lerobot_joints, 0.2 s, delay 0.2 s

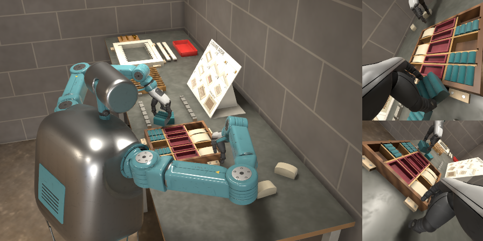R joints 112 68 -90 116 106 -59 -18, 485 -220 79, 0 0 -100, 43 90 0, 36, tips 15 12 125, 15 82 126, 7 44 74. L joints 115 54 -92 111 99 -60 -10, 521 161 91, 5 8 -100, -41 91 5, 34, tips 15 -12 124, 15 -79 125, 6 -44 63. Torso joints 176. Base. Camera -452 -1002 978, 59 62 -52, 72 -69 -2
{"right_j1.pos": 111.8, "right_j2.pos": 68.1, "right_j3.pos": -90.2, "right_j4.pos": 116.4, "right_j5.pos": 106.4, "right_j6.pos": -59.1, "right_j7.pos": -18.4, "right_grip.pos": 37, "right_thumb_x.pos": 15.0, "right_thumb_y.pos": 11.8, "right_thumb_z.pos": 124.5, "right_index_x.pos": 15.2, "right_index_y.pos": 81.6, "right_index_z.pos": 125.8, "right_middle_x.pos": 6.5, "right_middle_y.pos": 44.0, "right_middle_z.pos": 73.6, "left_j1.pos": 115.2, "left_j2.pos": 53.5, "left_j3.pos": -91.7, "left_j4.pos": 111.0, "left_j5.pos": 99.3, "left_j6.pos": -59.8, "left_j7.pos": -9.8, "left_grip.pos": 36, "left_thumb_x.pos": 15.1, "left_thumb_y.pos": -12.2, "left_thumb_z.pos": 124.3, "left_index_x.pos": 15.3, "left_index_y.pos": -78.7, "left_index_z.pos": 125.4, "left_middle_x.pos": 6.0, "left_middle_y.pos": -44.5, "left_middle_z.pos": 63.1, "t1.pos": 176.0, "forward.pos": 0.0, "left.pos": 0.0, "turn_left.pos": 0.0}

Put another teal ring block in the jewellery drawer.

{"right_j1.pos": 109.3, "right_j2.pos": 75.1, "right_j3.pos": -88.5, "right_j4.pos": 100.7, "right_j5.pos": 117.2, "right_j6.pos": -68.1, "right_j7.pos": -44.3, "right_grip.pos": 38, "right_thumb_x.pos": 15.1, "right_thumb_y.pos": 11.6, "right_thumb_z.pos": 124.5, "right_index_x.pos": 15.2, "right_index_y.pos": 81.8, "right_index_z.pos": 125.9, "right_middle_x.pos": 6.2, "right_middle_y.pos": 44.1, "right_middle_z.pos": 73.3, "left_j1.pos": 112.9, "left_j2.pos": 46.4, "left_j3.pos": -88.1, "left_j4.pos": 115.2, "left_j5.pos": 108.2, "left_j6.pos": -62.8, "left_j7.pos": -27.6, "left_grip.pos": 20, "left_thumb_x.pos": 15.3, "left_thumb_y.pos": -23.6, "left_thumb_z.pos": 123.4, "left_index_x.pos": 15.9, "left_index_y.pos": -68.7, "left_index_z.pos": 124.2, "left_middle_x.pos": 6.0, "left_middle_y.pos": -44.5, "left_middle_z.pos": 63.1, "t1.pos": 176.5, "forward.pos": 0.1, "left.pos": 0.0, "turn_left.pos": 0.0}
